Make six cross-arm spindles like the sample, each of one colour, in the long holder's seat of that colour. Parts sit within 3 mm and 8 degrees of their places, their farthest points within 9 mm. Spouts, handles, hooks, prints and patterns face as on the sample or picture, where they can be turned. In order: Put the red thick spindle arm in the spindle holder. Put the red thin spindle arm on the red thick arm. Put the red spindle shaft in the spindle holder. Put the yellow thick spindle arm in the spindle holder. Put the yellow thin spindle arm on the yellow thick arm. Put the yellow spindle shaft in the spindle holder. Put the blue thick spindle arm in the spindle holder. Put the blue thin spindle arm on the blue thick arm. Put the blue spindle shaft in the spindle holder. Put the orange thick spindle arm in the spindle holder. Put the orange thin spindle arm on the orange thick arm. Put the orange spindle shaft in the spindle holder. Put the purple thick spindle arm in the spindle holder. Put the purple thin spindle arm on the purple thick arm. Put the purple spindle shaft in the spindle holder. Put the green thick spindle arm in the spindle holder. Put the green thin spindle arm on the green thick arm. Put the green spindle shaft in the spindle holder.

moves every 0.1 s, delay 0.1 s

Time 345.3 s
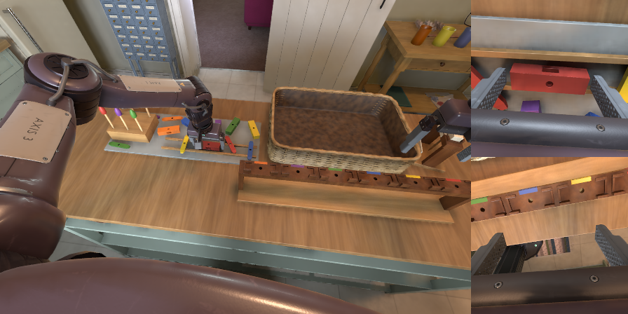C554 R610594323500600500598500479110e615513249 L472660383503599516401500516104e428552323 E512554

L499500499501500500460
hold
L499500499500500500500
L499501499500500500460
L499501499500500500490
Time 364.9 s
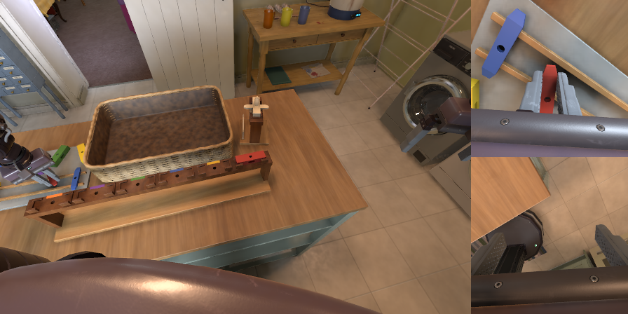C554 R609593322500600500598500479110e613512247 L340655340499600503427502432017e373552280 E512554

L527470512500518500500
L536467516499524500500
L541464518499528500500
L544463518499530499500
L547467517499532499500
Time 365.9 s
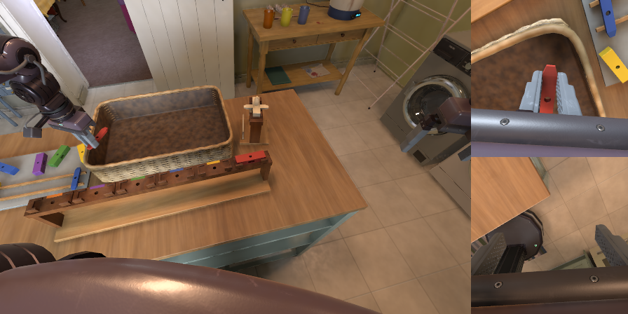C554 R609593322500600500598500479110e613512247 L388625357501600502406501534017e374546282 E512554

L558500508500538500500e520488531
L558501508500538499500e525488535
L558501508500538499500
L558501508500538500500
L558502508500538500500
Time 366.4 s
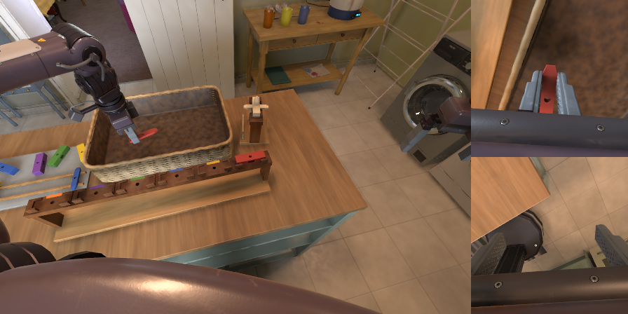C554 R608593322500600500598500479110e613512247 L421625362501600500453500588017e383540295 E512554

L558501509500538500500
L557500509500538500500
L557500508500538500500e551490534
L558501507501538500500e554489530
L558500506501538500500
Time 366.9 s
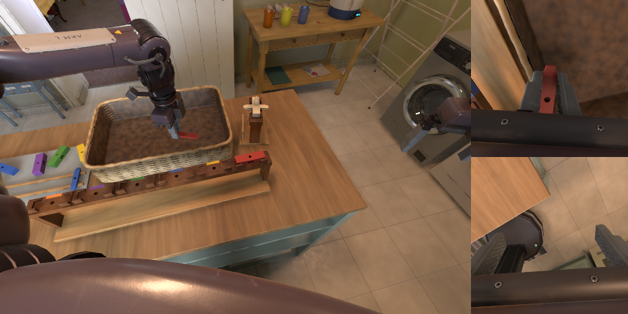C554 R608593322500600500598500479110e613512247 L453626367500600499524501597017e402536311 E512554

L558500503501538500500
L559500500500538499500
L558501496500537499500
L556501494501536500500
L548500494501531500500
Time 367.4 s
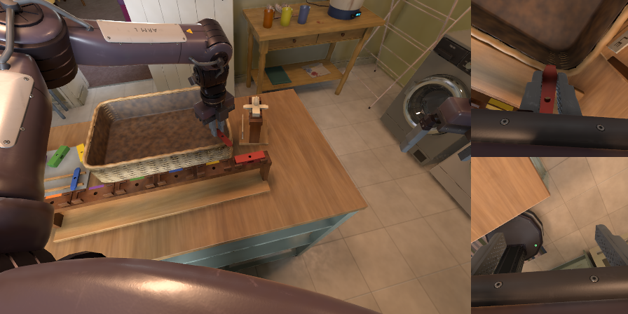C554 R608593322500600500598500479110e613512247 L486625368500600500583500556017e427532320 E512554

L538500495501524500500e549497501
L524501496500517499500e538500500
L513500497500510499500
L504501497500504499500
hold
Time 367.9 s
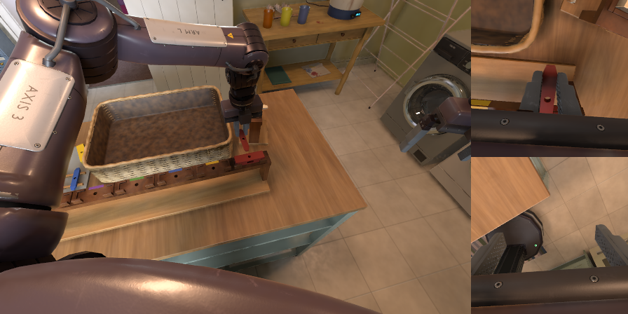C554 R608593322500600500598500479110e612512247 L503625366500600500597500524017e443531321 E512554

L497501498500500500500
hold
hold
L498500498503500501500
L498500498506500502500
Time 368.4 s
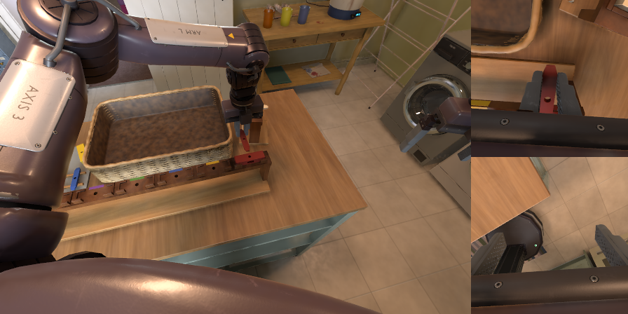C554 R608593322500600500598500479110e612512247 L503625366500600501597500524017e443531321 E512554

L497499498509499502500
L497499497512499503500
L498499497511500503500
L499499497508500502500
L499501495
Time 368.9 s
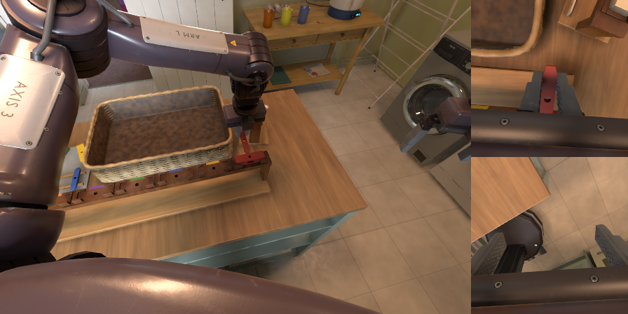C554 R608593322500600500598500479110e613512247 L503624366495598519597500524017e442528321 E512554

L499502492
L499502491
L499502491
L498502492
L498502494
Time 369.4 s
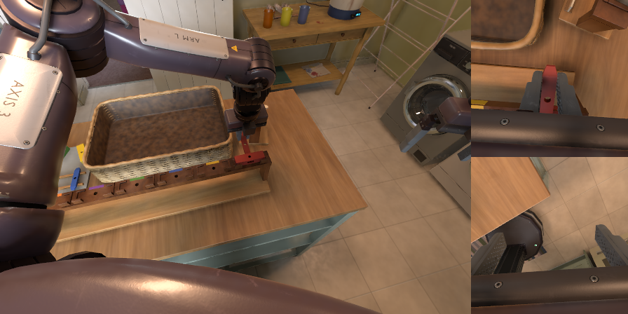C554 R608593322500600500598500479110e612512247 L503625362495598521597500525017e441528321 E512554

L500502496
L502502497
L500502497499500500500
L496503496498500499500
L497505496493500498500
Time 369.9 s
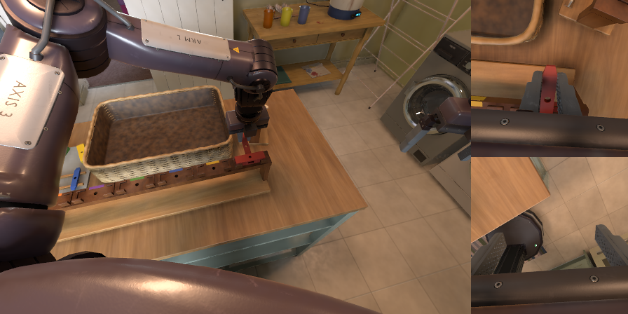C554 R608593322500600500598500479110e613512247 L504625361495598520597500525017e442528321 E512554

L499507496488500497500
L500505498491500498500
L499502498497500499500
hold
hold
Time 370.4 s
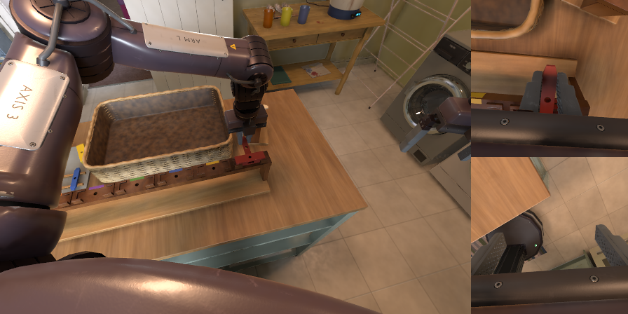C554 R608593322500600500598500479110e612512247 L504627360498600507597500524017e441531321 E512554

hold
hold
L497501499
L496501499
hold
hold
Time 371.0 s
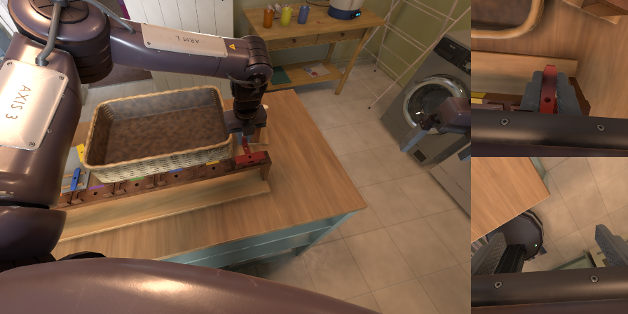C554 R608593322500600500598500479110e612512247 L504627360498600507597500525017e441531321 E512554

L498500498
hold
L498501497498500500500
L499503493495500499500
L501504487495500498500
L502502480497500499500
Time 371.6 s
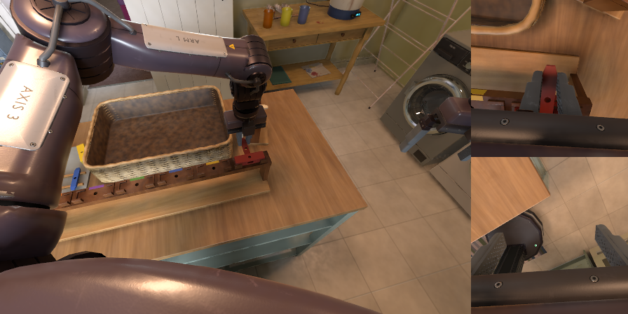C554 R608593322500600500598500479110e612512247 L504628358499600503597500525017e441531322 E512554

L503501478
L502500481499500500500
L500501487
L499501494
hold
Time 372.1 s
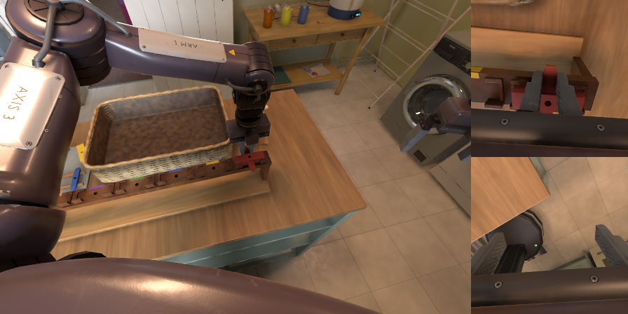C554 R608593322500600500598500479110e612512247 L506628350500600500597500525017e439532322 E512554

hold
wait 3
L498500498
hold
hold
hold
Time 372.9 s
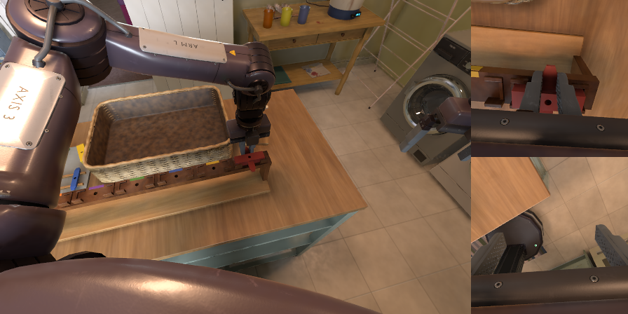C554 R608593322500600500598500479110e612512247 L506628350500600500597500524017e440532322 E512554

L498501498500500500510
L498501498500500500509
hold
hold
hold
hold
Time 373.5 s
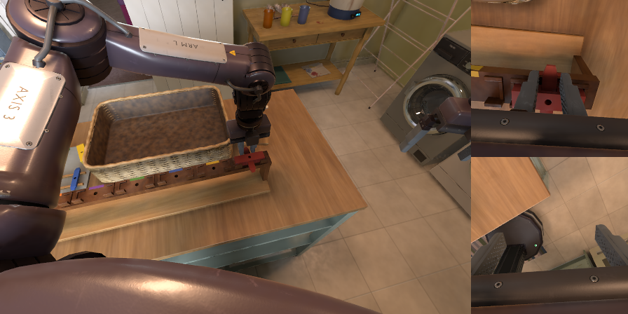C554 R608593322500600500598500479110e612512247 L506628350500600500597500524026e440532322 E512554

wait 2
L498494500e513496499
L497487500e511492498
L495478496e505489497
L491471490e500484495
L488466483e498475491
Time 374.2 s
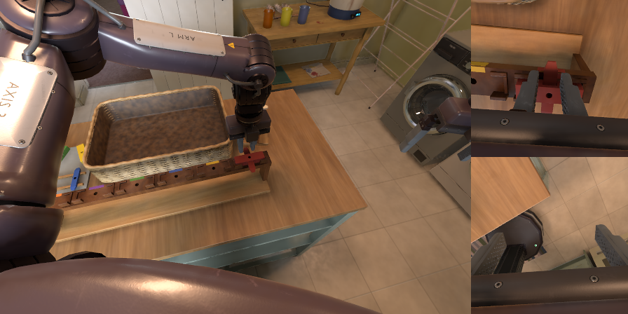C554 R608593322500600500598500479110e612512247 L506624350500600500597500524026e438528321 E512554

L487468479e497475490
L489476482e500484493
L493486488
L496495495
hold
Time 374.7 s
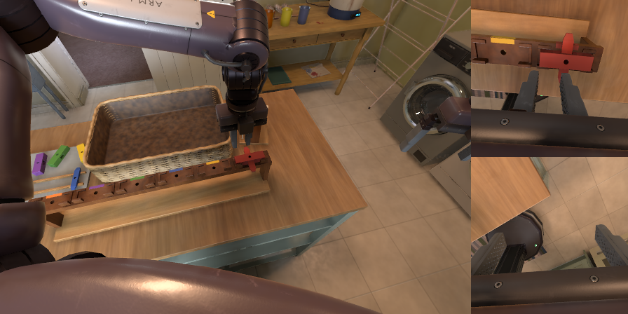C554 R608593322500600500598500479110e613512247 L501608342500600501597500524026e431517316 E512554

hold
hold
hold
L498500498 B499504500
B496509501
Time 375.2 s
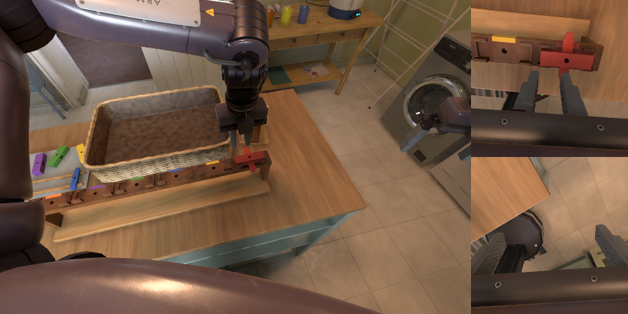C554 R608593322500600500598500479110e612512247 L501607341499600500597501524026e431517316 E512554

B493516502
B490523502
B487530503
B484536504
B482541504
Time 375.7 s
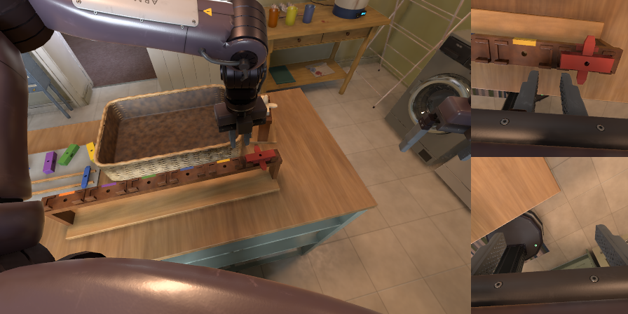C554 R607593322500600500598500479110e611512247 L500607341499600500597501524026e429517315 E512554

B480545504
B477551506
B475556506
B475558505
B474559505
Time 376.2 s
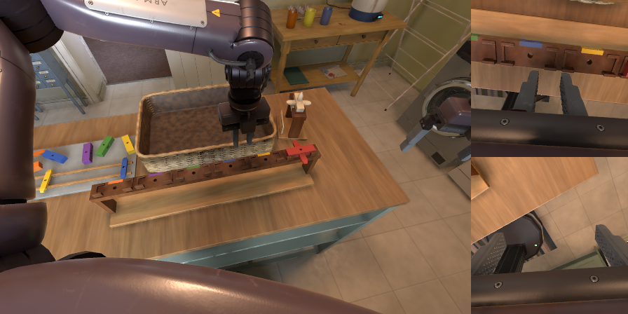C554 R610593323500600500598500479110e615513250 L503607343500600500597500524026e436518318 E512554

B473561506
B472563507
B472565507
B471566506
B472565506
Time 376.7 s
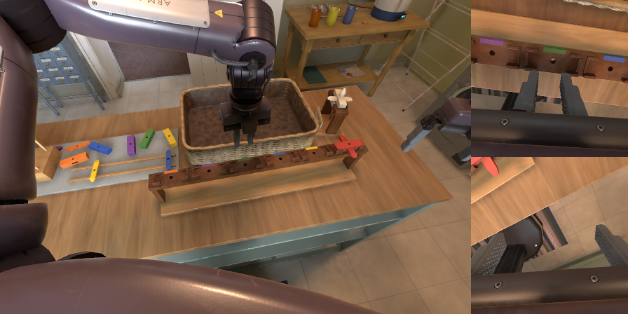C554 R610593323500600500598500479110e615513250 L504608343499600500597501524026e437518318 E512554

B472563506
B473561506
B474559506
B475555506
B477552505
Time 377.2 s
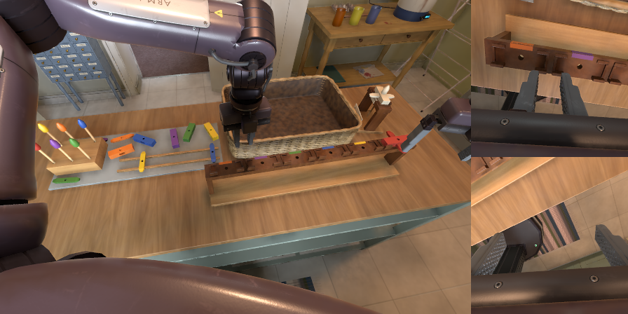C554 R611593323500600500598500479110e616513249 L504608343500600500597500524026e437518318 E512554

B479548505
B481543504
B484537504
B487531503
B489526502
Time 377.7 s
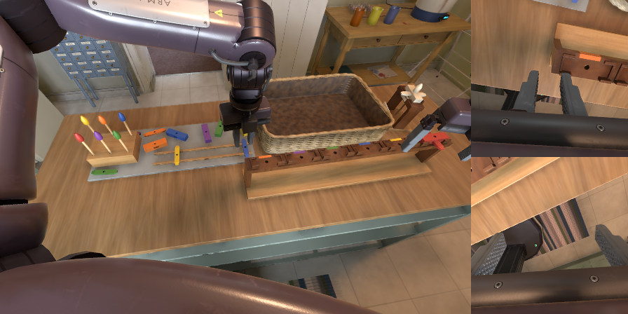C554 R611593323500600500598500479110e616513250 L504608343500600500597500524026e438518318 E512554

B491520502
B494513501
hold
hold
hold
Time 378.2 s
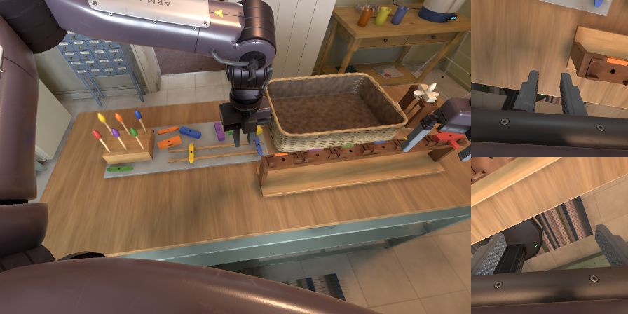C554 R611593323500600500598500479110e616513250 L504608343500600500597500524026e438518318 E512554

hold
hold
hold
hold
hold
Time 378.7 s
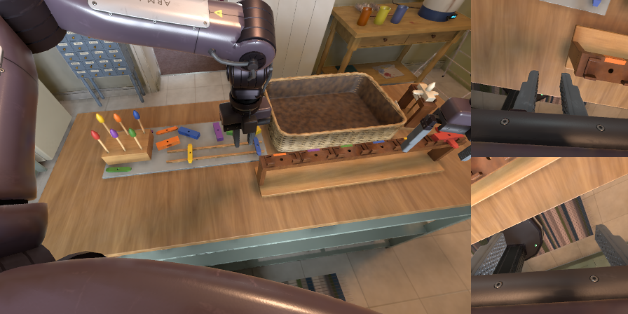C554 R610593323500600500598500479110e615513249 L504608343499600500597501524026e436518318 E512554

hold
hold
L493501500500497500507
L485501501500493500500e492496497
L474502504499487500500e484493494
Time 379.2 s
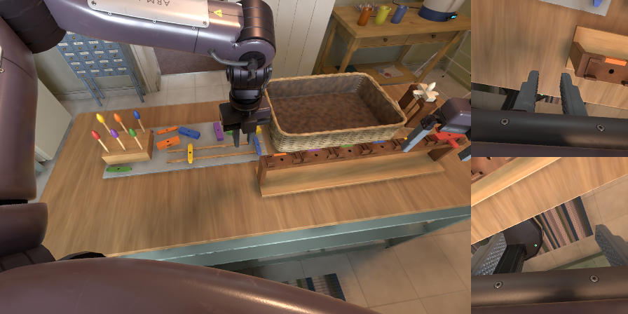C554 R610593323500600500598500479110e615513249 L503608343499600500597501526026e436518318 E512554

L463502507499481499500e473498494
L451503508499475499500e462505493
L443503510499471499500e456509490
L439504511498469499500e456511487
L438504511498468499500e458511484
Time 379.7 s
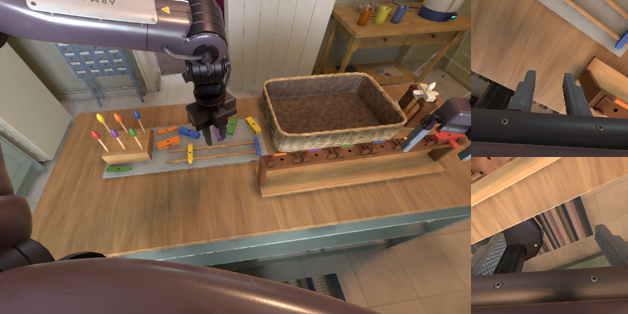C554 R610593323500600500598500479110e615513249 L482608347501600498579500561033e418518313 E512554

L438504512499467499500e461512482
L439503512499468499500
L439504511499468499500
L439504512500468499500
L439504512500468499500e477511481
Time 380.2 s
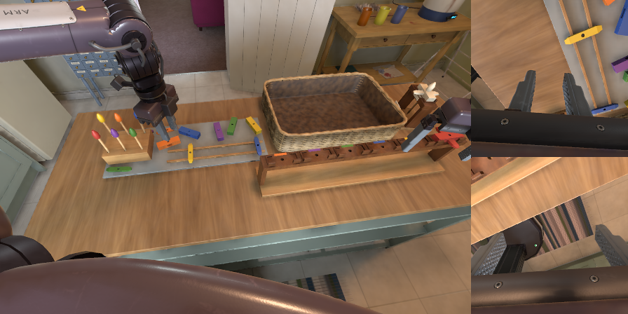C554 R611593323500600500598500479110e615513249 L449610354506600497529501596033e395526302 E512554

L439503512500468499500
L440503512500468499500
L440504512500468499500
L440504512500467499500
L440503513501468499500
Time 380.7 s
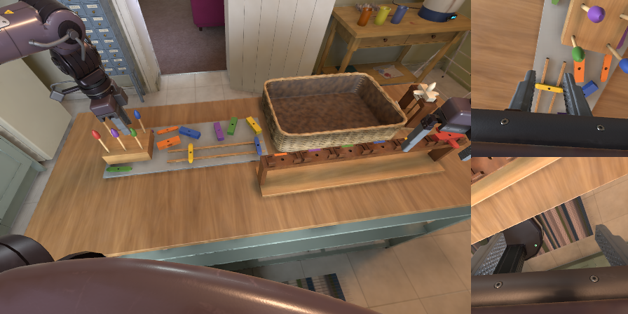C554 R611593323500600500598500479110e616513249 L415612362509600501468502595033e384534292 E512554

L444503512501470499500
L450504510501473499500
L462507508501480500500
L475511505501487501500
L488513502501493501500
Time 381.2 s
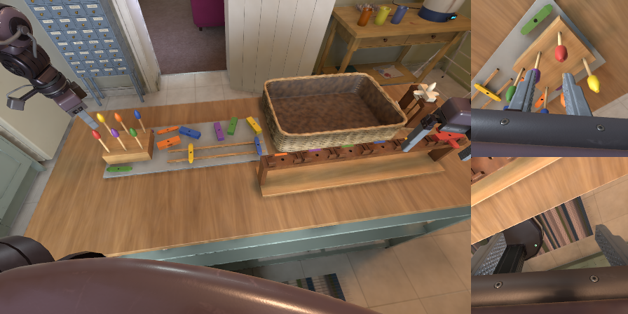C554 R611593323500600500598500479110e616513250 L387615368510599507425503566033e382538290 E512554

L496513499501497500500
L500508499
hold
hold
hold
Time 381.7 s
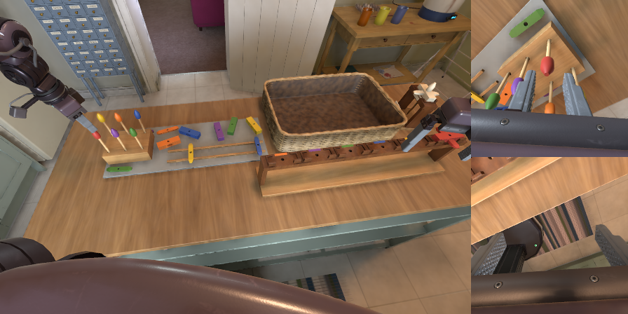C554 R611593323500600500598500479110e616513250 L383620369509599509420502561033e381540290 E512554

hold
hold
L502500499
L503499499
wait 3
L501505497
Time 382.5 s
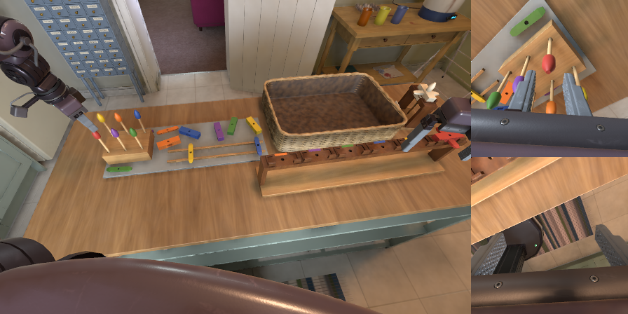C554 R611593323500600500598500479110e616513249 L384619369509599509421502561033e381539290 E512554

L501511496502500500500
L501516496
L501518497
L500517498
L501514498
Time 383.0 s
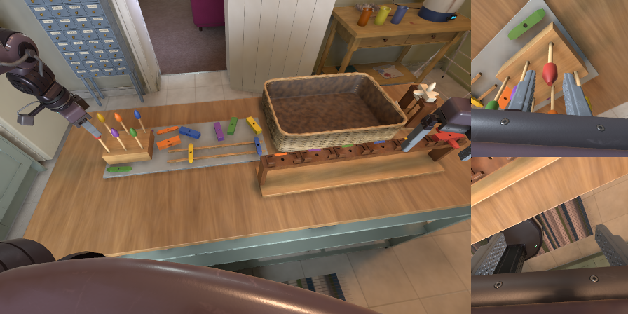C554 R611593323500600500598500479110e616513250 L384624368509599510420501561033e380542288 E512554

L501508498
hold
hold
L501499499500500500467
hold
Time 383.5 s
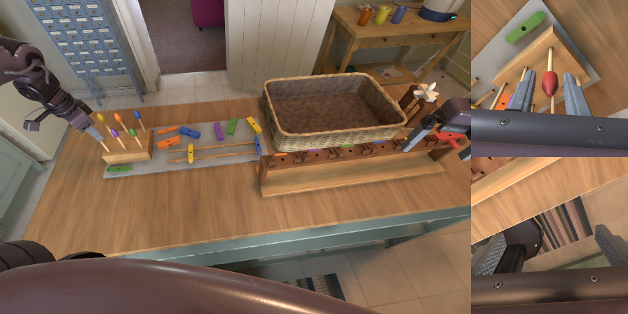C554 R611593323500600500598500479110e616513250 L384629368509599510421501561033e380543288 E512554

hold
hold
L500500498
hold
hold
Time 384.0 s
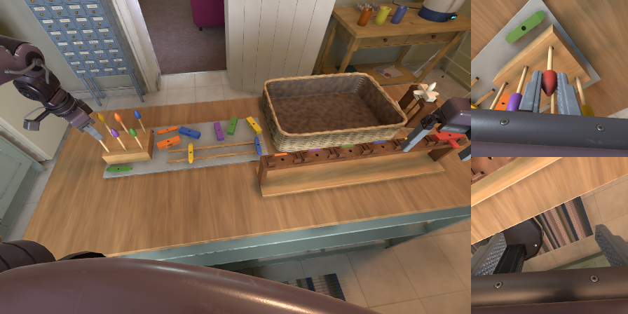C554 R611593323500600500598500479110e616513249 L384629368509599510421501561017e380543289 E512554

hold
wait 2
L501494499
L501486499
L501473499
L501462499501500501500
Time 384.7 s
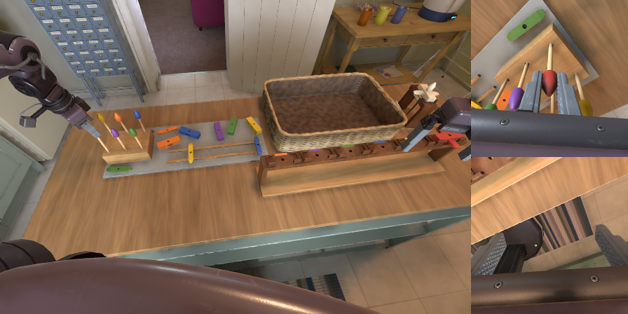C554 R611593323500600500598500479110e616513249 L384625368509599510421501561017e380542288 E512554

L500454501503500502500
L499450503506500504500e499487495
L496446507512501507500e495488487
L494445510517501510500e491494479
L494451509517500509500e492498481
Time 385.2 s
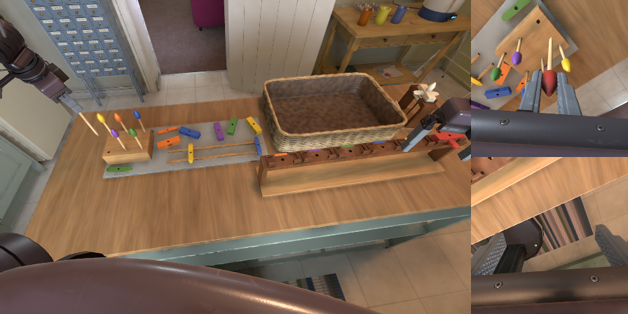C554 R611593323500600500598500479110e616513249 L382598371501597524422486561017e378538283 E512554

L495459508515499507500e495498487
L496472507511499505500
L498484504506500504500
L500493501503500502500
L501498499
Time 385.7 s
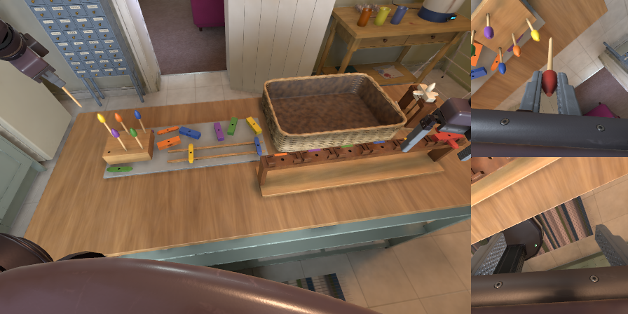C554 R611593324500600500598500479110e616513250 L380581375491589544424465555017e375539276 E512554

hold
hold
hold
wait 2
L500501498
hold
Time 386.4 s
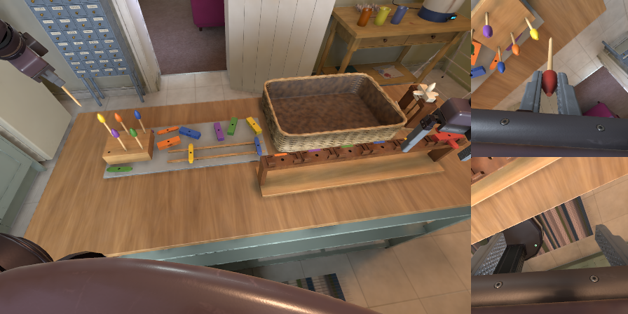C554 R611593323500600500598500479110e616513250 L380581375491589544424465555017e374539275 E512554

hold
hold
B501497498
B506488493
B512476485
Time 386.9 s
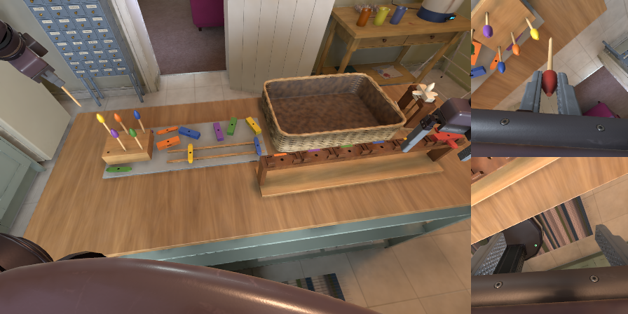C554 R611593323500600500598500479110e616513250 L380582375491589544424465555017e375539275 E512554

B518464477
B523455471
B526448468
B527445466
B526446466
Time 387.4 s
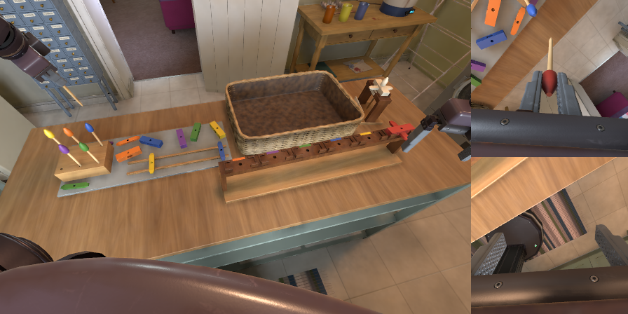C554 R611594324500600499598500479110e612513250 L381581376490589544424465555017e370538273 E512554

B524451469
B520458474
B516467479
B510479486
B505491493
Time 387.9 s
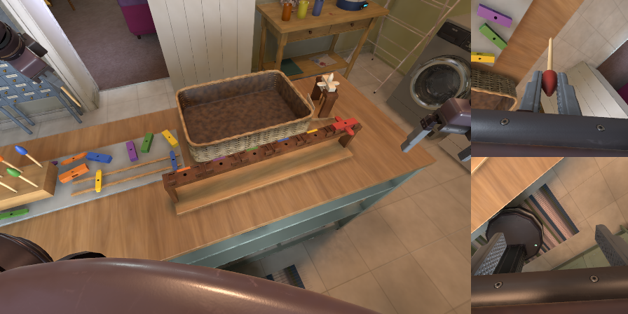C554 R610594323500600500598500479110e613513250 L380581375490589544424465554017e371539274 E512554

B505494495
B511487490
B520476482
B529465474
B535457469
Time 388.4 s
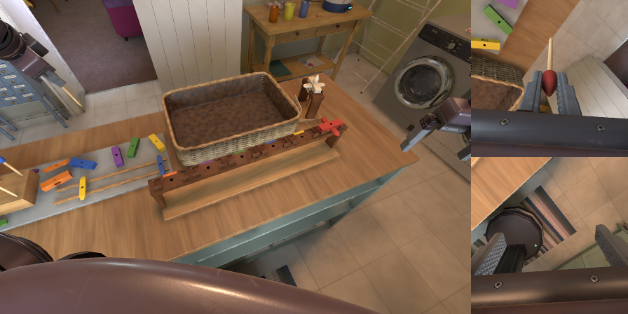C554 R612592324501600500598499479110e617513252 L381582376492589545423466554017e376539275 E512554

B537453466
B537452465
B535455467
B531460471
B525467476
